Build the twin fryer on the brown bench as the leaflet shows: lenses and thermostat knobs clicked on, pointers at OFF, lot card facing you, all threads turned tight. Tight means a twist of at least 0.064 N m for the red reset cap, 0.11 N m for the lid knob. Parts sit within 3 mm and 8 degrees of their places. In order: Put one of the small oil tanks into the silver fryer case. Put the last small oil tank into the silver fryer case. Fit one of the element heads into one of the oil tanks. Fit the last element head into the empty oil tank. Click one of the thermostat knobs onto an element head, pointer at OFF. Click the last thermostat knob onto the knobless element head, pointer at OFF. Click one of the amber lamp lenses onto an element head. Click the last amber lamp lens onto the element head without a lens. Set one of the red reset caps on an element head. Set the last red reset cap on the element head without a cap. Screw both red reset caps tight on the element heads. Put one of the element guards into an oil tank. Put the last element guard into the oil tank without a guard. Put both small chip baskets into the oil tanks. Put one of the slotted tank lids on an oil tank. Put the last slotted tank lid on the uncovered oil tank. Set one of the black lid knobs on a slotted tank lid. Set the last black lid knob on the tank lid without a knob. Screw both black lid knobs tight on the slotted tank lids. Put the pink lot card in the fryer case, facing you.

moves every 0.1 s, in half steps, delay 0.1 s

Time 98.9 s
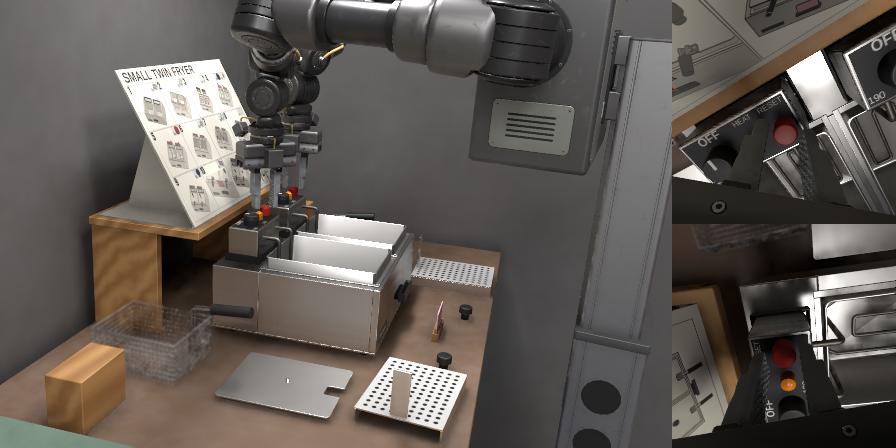C517 R480595629500600500600500504027e528493652 L468596587500600500573500569027e472503531

R502500501500374500500 L502500501500372500500e500496500
R501500502500374500500e500498500 L501498502500372500500e503492503
R502500501500374500500e501502502 L502500501500370500500e499498502
R500498500500374500500e502506507 L501500498498370499500e501500502
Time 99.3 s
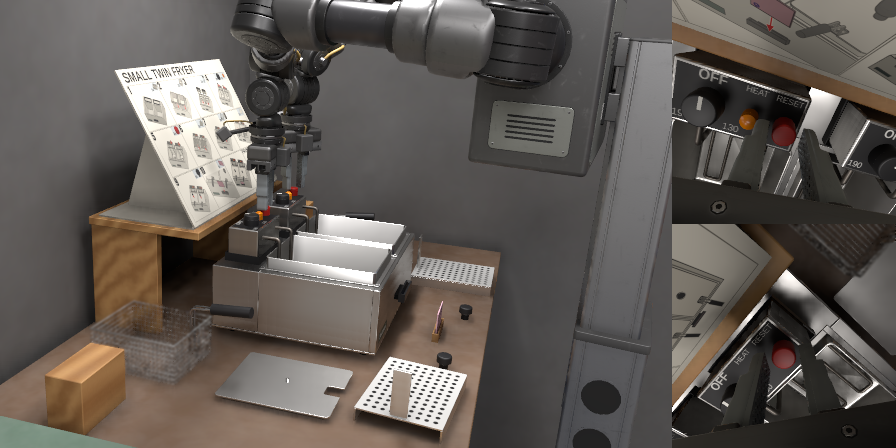C517 R480595629500600500563500578027e528493652 L468596587500600500495500600027e472503531

R500500500500374500500 L501502498498370499500e498508499
R500500500500374500496e500500500 L500500500500372500496e500500500
R500500500500374500500e501502502 L500500500500372500500e500498500
R501500498500374500500e501502504 L500498500500372500500e502496499
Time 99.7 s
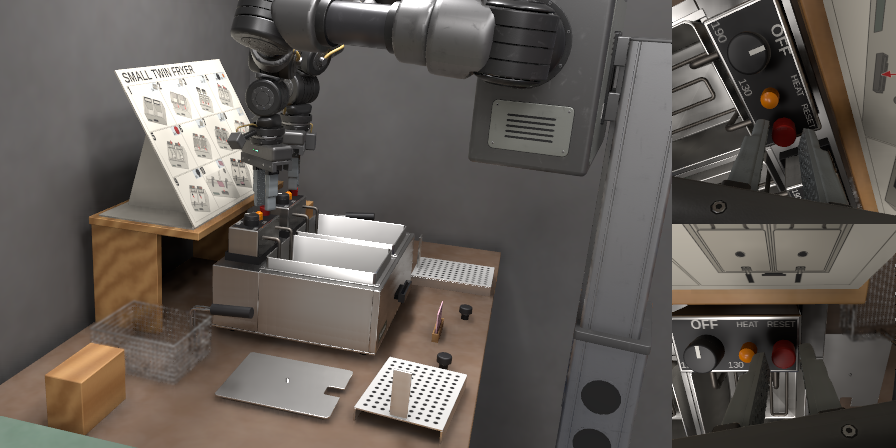C517 R480595629500600500484500599023e528493652 L468596587500600500421500561023e472503531

R500500500500374500500e500498500 L500500500500370500500e502498501
R500498500500372500500e500496500 L500498500500368500500e502502499
R500500500500374500500e501500502 L500500500500368500500e500502500
R500504500498388499500e501502502 L500504500500386500500
